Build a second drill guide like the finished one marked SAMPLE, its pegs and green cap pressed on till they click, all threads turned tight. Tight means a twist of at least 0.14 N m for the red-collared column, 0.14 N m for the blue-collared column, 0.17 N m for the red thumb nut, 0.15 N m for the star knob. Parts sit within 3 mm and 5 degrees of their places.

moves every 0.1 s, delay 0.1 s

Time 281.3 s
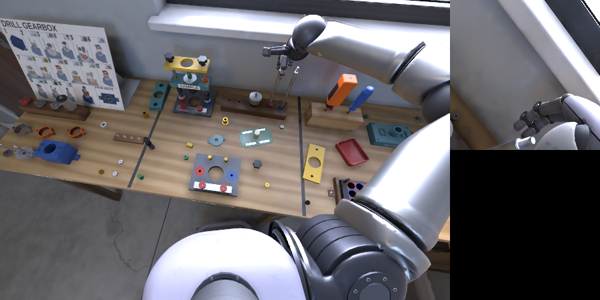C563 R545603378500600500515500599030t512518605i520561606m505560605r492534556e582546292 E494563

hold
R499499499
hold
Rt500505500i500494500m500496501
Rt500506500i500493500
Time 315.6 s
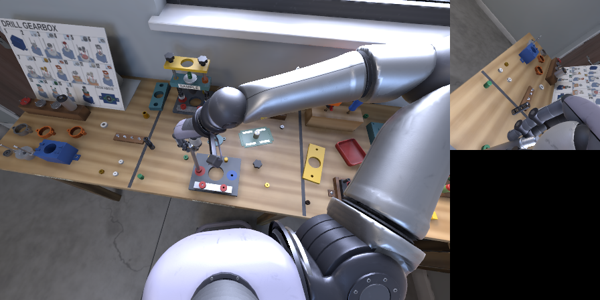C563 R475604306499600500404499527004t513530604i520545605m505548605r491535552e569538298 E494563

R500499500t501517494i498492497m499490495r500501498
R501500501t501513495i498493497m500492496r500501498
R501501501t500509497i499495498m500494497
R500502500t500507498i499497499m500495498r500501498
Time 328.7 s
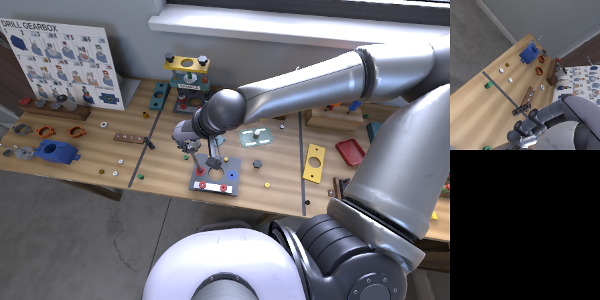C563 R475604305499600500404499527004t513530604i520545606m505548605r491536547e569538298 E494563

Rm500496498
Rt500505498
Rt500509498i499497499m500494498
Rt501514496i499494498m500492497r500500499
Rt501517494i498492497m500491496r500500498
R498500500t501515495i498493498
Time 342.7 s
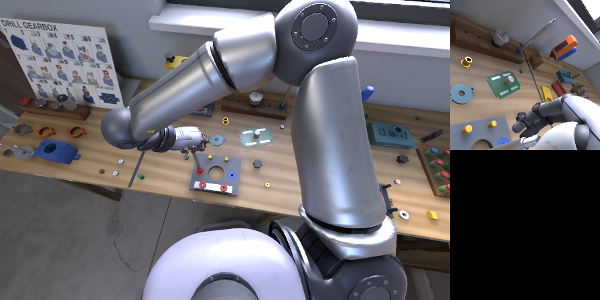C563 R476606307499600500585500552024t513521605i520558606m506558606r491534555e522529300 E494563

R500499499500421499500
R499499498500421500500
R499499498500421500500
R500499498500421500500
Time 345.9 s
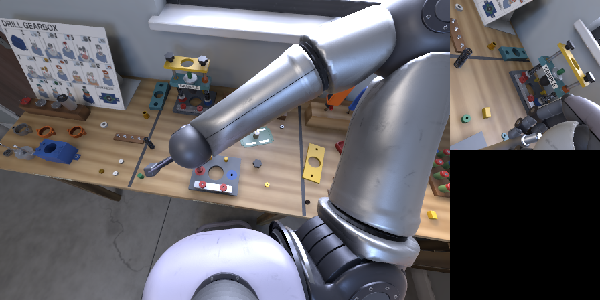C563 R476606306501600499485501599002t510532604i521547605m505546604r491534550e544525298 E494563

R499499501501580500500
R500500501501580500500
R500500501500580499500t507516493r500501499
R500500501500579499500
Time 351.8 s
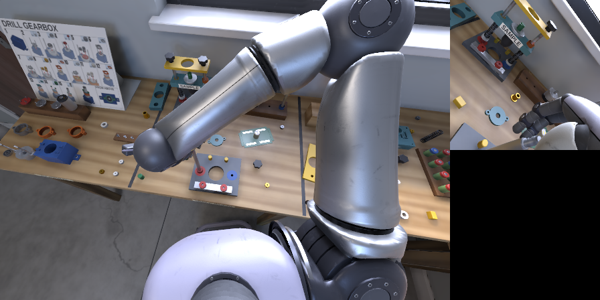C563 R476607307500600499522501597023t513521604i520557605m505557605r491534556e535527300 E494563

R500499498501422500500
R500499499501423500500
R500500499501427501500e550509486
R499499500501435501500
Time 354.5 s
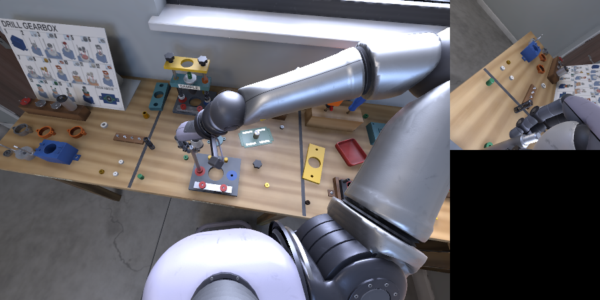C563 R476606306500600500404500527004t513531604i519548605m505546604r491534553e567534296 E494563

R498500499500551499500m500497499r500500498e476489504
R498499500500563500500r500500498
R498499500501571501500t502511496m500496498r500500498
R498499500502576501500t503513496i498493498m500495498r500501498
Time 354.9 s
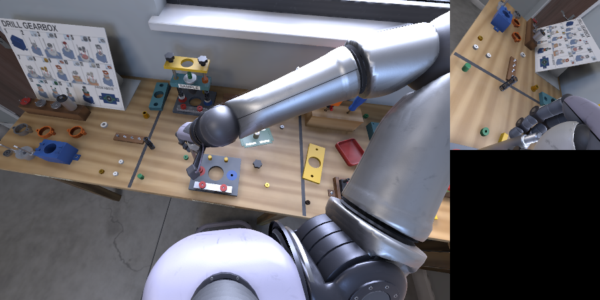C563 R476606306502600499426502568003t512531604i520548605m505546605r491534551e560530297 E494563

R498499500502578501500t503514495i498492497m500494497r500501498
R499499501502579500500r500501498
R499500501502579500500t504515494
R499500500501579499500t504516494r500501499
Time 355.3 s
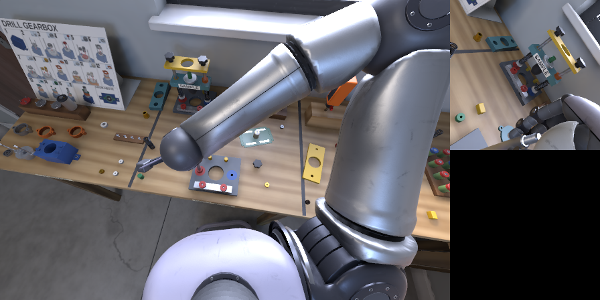C563 R476606307500600499500501600003t511530604i520547605m505545604r491535548e539524298 E494563

R499500500501579499500
R499500501501579500500
R499500501501579500500
R500500501500580500500
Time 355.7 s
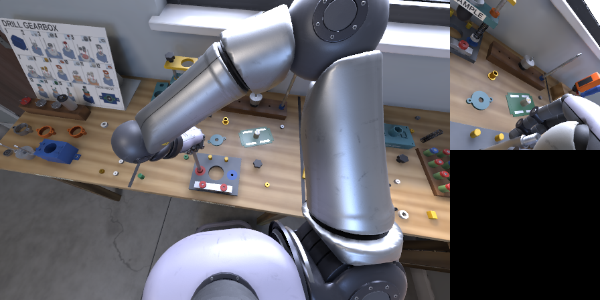C563 R476606306500600500576500565003t511530604i519547605m505545604r491536547e522526297 E494563

R500500501500580500500
R500500501500580500500e501520514
R500500501500579500500
R500500501500579500500
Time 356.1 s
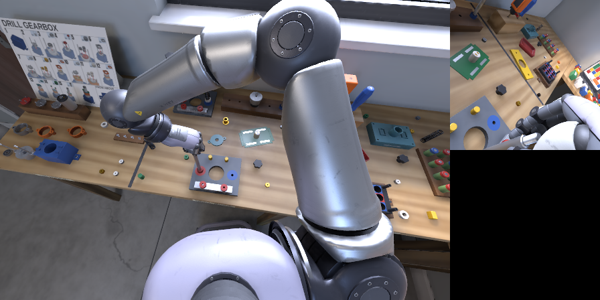C563 R476606306500600500599500484003t511530604i519547605m505545604r491536547e517531300 E494563

R500500501500579501500e534516518
R500500501500580501500e552527524
R501500501500580501500e567538526
R501500501499581501500e572534518
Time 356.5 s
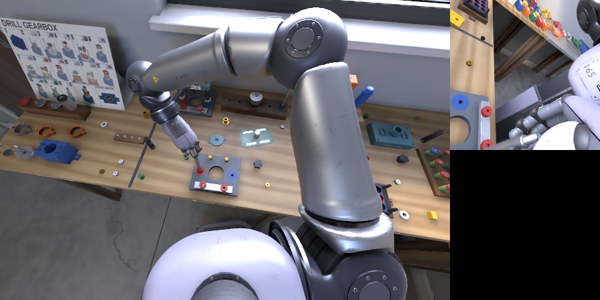C563 R476607306500600501553501415003t511531604i520548605m505545604r491536547e526536305 E494563

R501500500499581500500e573526507
R501500500499581500500t505515494i499492497
R501500500499580501500
R501499499499578501500
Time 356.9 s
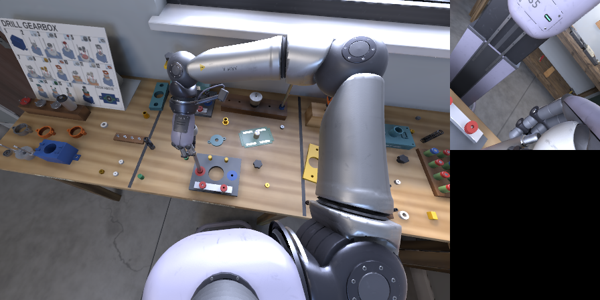C563 R476607306501600501469502405003t512531604i520548605m505545604r491536547e548545309 E494563

R500499499499569502500
R500499499499557502500
R500499499500537502500
hold
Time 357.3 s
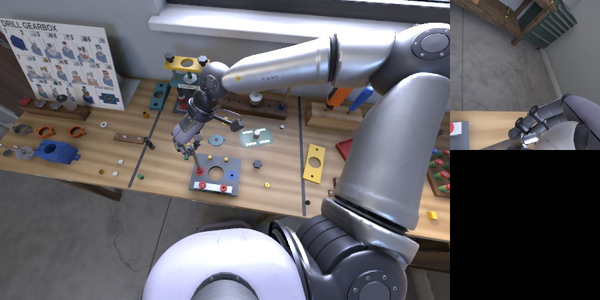C563 R476607306502600500412501453002t512531603i521548605m505546605r491536547e561537301 E494563

R499499499500508501500
hold
Rt506514494i497491496
hold
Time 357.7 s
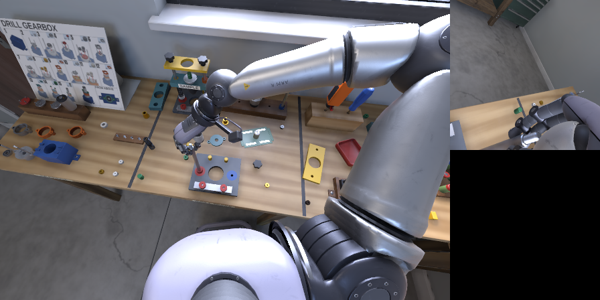C563 R476607306500600500405500469002t512532603i521548605m505546605r491536547e562534298 E494563

Rt504510497i498493498m500495498
Rt501503499i500498499m500499499
Rt499499500i501500500m500502500
Rt499498500i501502500m500503500
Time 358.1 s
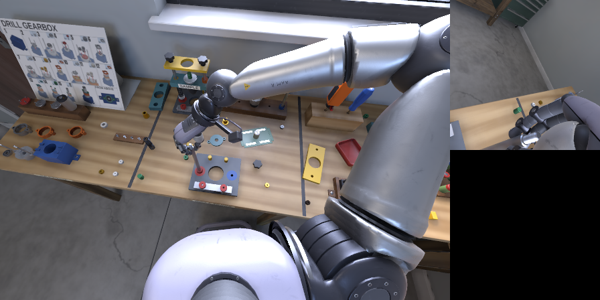C563 R476607306500600500405500469004t512530604i521548605m505545605r491536547e562534299 E494563

Rt500497500i500503500m500504500
Rt500496500i500505500m500506500
Rt501493500i499507500m500510500r500499504
hold
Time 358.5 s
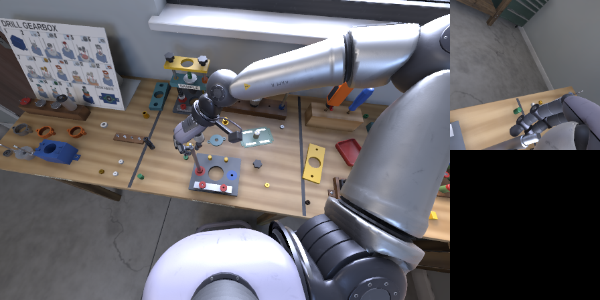C563 R476607306500600500405500469012t512527604i521552605m505551605r491536547e562534299 E494563

Rm500505500r500499504
Rr500499504
R499500499500497500500t500499501m500500501r500499504
R499500499500484500500
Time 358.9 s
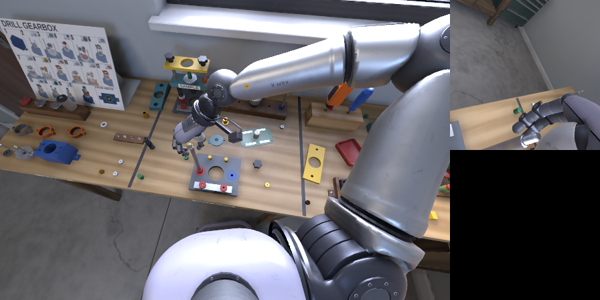C563 R476607306500600500405500469023t513522604i520557605m505557605r492534553e562534299 E494563

R499500499500468500500r500500502
R499500500500450500500r500500501
R499500500500436500500
R499500500500427500500
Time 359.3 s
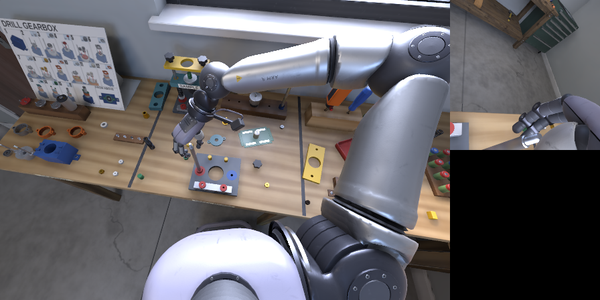C563 R476607306501600500422501437023t512521605i520557605m505557606r491534555e560540303 E494563

R498499499499423500500
R498499498499421500500
R499498498499421500500
R500499499499421499500
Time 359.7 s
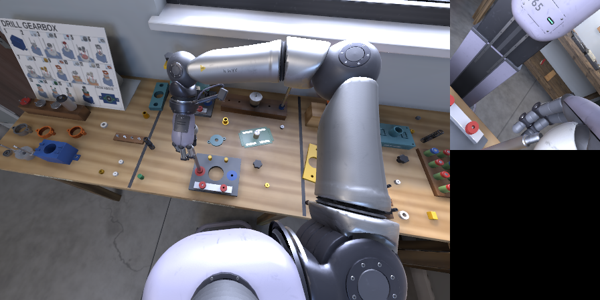C563 R475607306500600501494501400023t512521605i520557605m505557606r491534555e545548310 E494563

R500498499499421499500
R499499499500422499500e453484490
R499499499500422499500e457464480
R500499499500422499500e464453473
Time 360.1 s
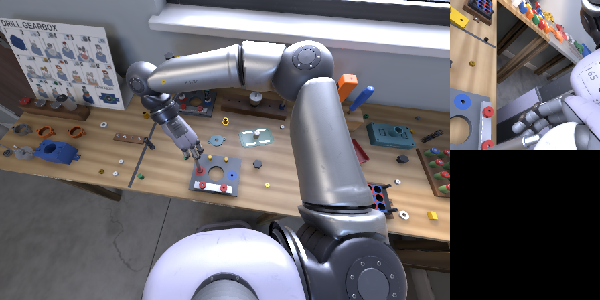C563 R475607306499600500572501431023t512521605i520557605m505557606r491534555e529548310 E494563

R501499499500421499500e473451469
R501499499499421499500
R501499499499421499500
R501499499499421499500e514479490
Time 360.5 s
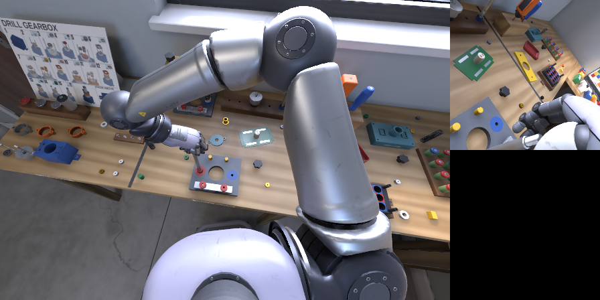C563 R476607307499600500600500510023t512521605i520557605m505557606r491534555e519534302 E494563

R500499500500422499500
R500499499500422500500
R499499499500422500500
R499499499500421500500
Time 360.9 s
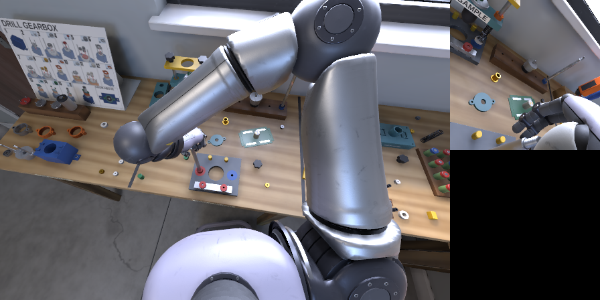C563 R476607307500600500558500582023t512521605i520557605m505557606r491534555e526528300 E494563

R500499499500421500500
R500499498501421500500
R500499498501421500500
R500499498501422500500
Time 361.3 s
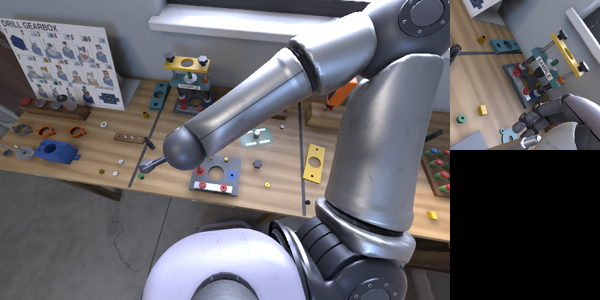C563 R475607306500600499475501597023t512521605i520557605m505557606r491534555e544528300 E494563

R500500499501425500500e556512488
R500499500501433501500
R498498501501444502500
R497497501501462503500
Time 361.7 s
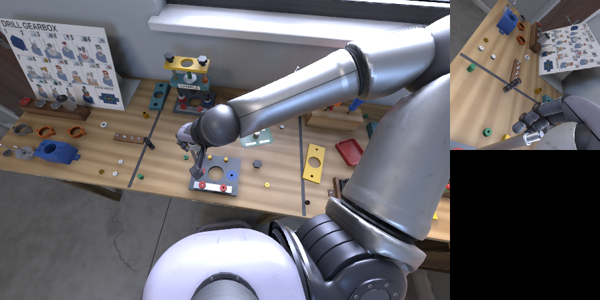C563 R476607306502600499413502550023t512521605i520557605m505557606r491534555e563532297 E494563

hold
hold
hold
hold
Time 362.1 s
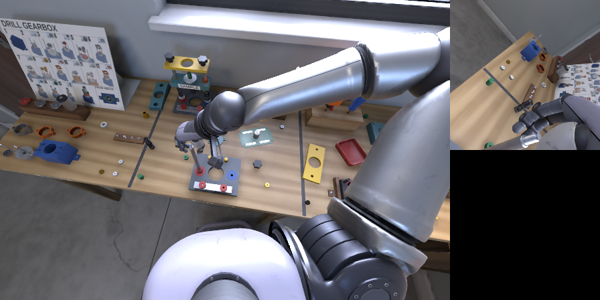C563 R475607306500600500404500527023t512521605i520557605m505557606r491534555e567534297 E494563

hold
Rt500505500i500496500m500495500
Rt500506500m500494500
Rt500506500i500496501m500494500
Rt500506499i500496500m500494499
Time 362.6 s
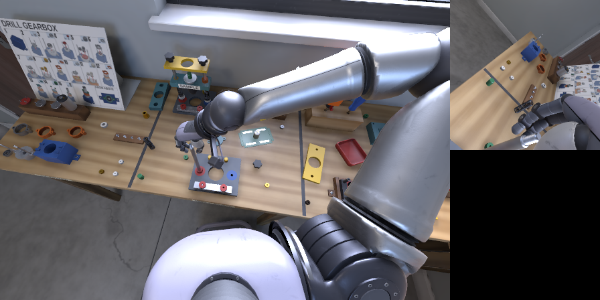C563 R476607306500600500404500527017t512524605i520554605m505554606r491534555e567534297 E494563

Rt500505500i500495500m500495500
Rt500502499i499498499m500499499
Rt501507498i499497499m500498499r500500499
Rt501512495i499495498m500495497r500500497
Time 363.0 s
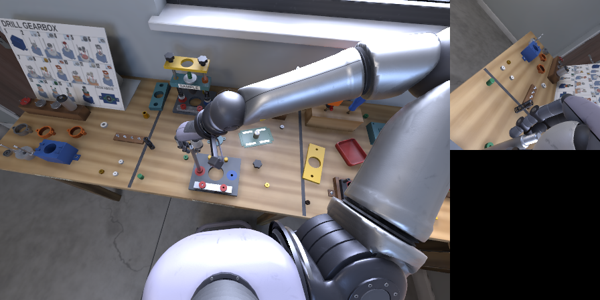C563 R476607306500600500404500527008t513529605i520550605m505548605r491534555e567534297 E494563

R499499500500502500500t502516494i499493497m500494497
R499499499500514499500
R498499499500529499500i499493498m500495498r500500498e487486497
R498499499500547499500r500500498e478486501
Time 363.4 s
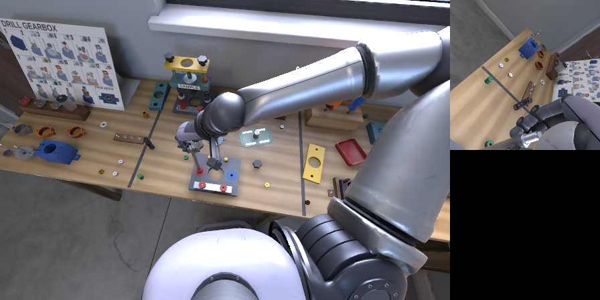C563 R476607306500600500406500534003t513532603i520549605m505547604r492534552e566533296 E494563

R498498499501560500500i498492498r500500498
R498499500501569501500i498492497m500494497r500500498
R498499500502574501500
R498499500502577501500r500501498
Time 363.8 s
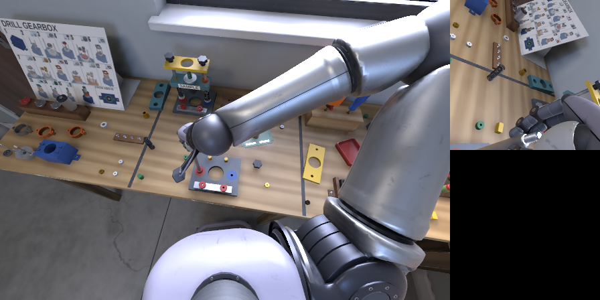C563 R476607306502600499444502583003t512532604i520549605m505547604r492534550e557528297 E494563

R498498501502579500500
R498498501502580500500e431497499
R499499501501580500500t504515495r500501498
R499499500501579500500
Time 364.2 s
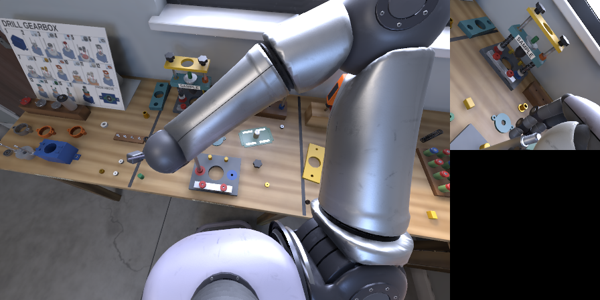C563 R476607307500600499526500597003t510531604i520547604m506546604r492535548e535523298 E494563

R499499500501579500500t506516494i499495498m499495498r500501499
R499499500500579499500
R499499500500580499500
R500499501500580500500
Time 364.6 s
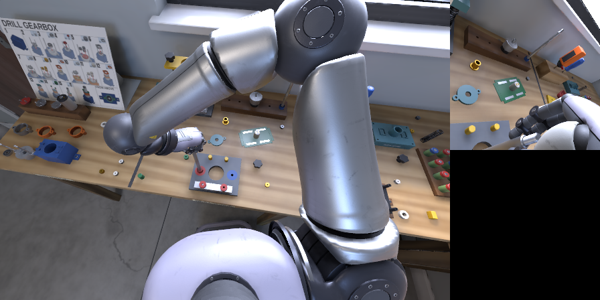C563 R476607306500600500590500543003t510531604i520547604m505546604r491536547e521527298 E494563

R500499501500580500500
R501499501500579500500
R501499501500579500500t507516495i498493498
R501499501500580500500e532517519
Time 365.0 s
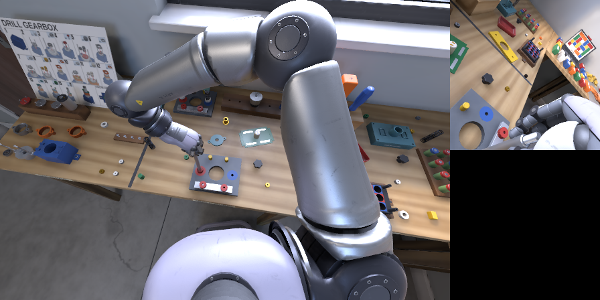C563 R476607306500600501592500460003t510531604i520548605m505545604r491536547e518532300 E494563

R501499500500580501500e550529526
R501499500499580501500e565539528
R502499500499580501500e571535520
R502499500499580501500t506515494i498491496e572526509
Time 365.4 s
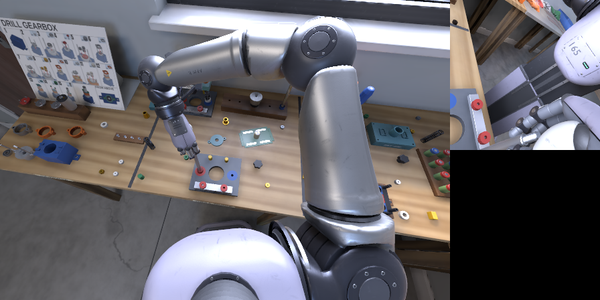C563 R475607306500600502530501405002t511532604i520549605m505545604r491536547e530539306 E494563

R501499499499581501500e570513498
R501499499499581501500
R501499498499580501500
R500499498499572502500
